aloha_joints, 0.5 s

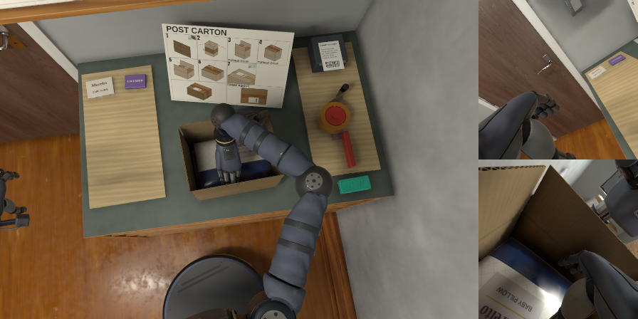R joints 94 49 -105 77 121 -104 -140, 486 -321 925, 5 6 -100, -97 24 -3, 96, tips 16 -15 122, 21 104 125, 4 111 124, -13 105 122, -28 102 103. L joints 72 48 -48 98 56 -80 31, 638 252 1092, 17 -2 -98, -97 14 -17, 78, tips 15 0 124, 21 -93 125, 4 -93 125, -12 -94 122, -27 -92 108. Torso joints 672. Base. Camera 262 -232 2034, 20 -10 -97, -44 -90 0
[1.261, 0.834, -0.835, 1.717, 0.969, -1.392, 0.534, 0.81, 0.015, 0.000, 0.124, 0.021, -0.093, 0.125, 0.004, -0.093, 0.125, -0.012, -0.094, 0.122, -0.027, -0.092, 0.108, 1.636, 0.859, -1.829, 1.339, 2.104, -1.808, -2.441, 1.00, 0.016, -0.015, 0.122, 0.021, 0.104, 0.125, 0.004, 0.111, 0.124, -0.013, 0.105, 0.122, -0.028, 0.102, 0.103, 0.672, 0.000, 0.000, 0.000]

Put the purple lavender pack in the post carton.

[1.261, 0.833, -0.835, 1.714, 0.968, -1.390, 0.533, 0.81, 0.015, 0.000, 0.124, 0.021, -0.093, 0.125, 0.004, -0.093, 0.125, -0.012, -0.094, 0.122, -0.028, -0.094, 0.107, 1.814, 0.903, -1.769, 1.413, 2.143, -1.928, -2.334, 0.84, 0.015, 0.004, 0.125, 0.021, 0.093, 0.125, 0.004, 0.100, 0.126, -0.013, 0.093, 0.122, -0.028, 0.095, 0.108, 0.672, 0.000, 0.000, 0.000]
